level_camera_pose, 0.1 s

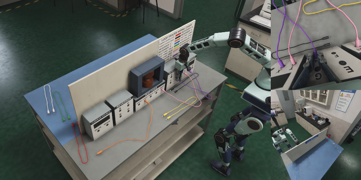R 336 1196 1347, -5 100 5, -75 0 -67, 11. Base. Camera 2096, 0 70 71, 100 0 0
R584799587495600505425500433011 B500500500

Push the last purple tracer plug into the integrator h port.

R584799587494600506425500433000
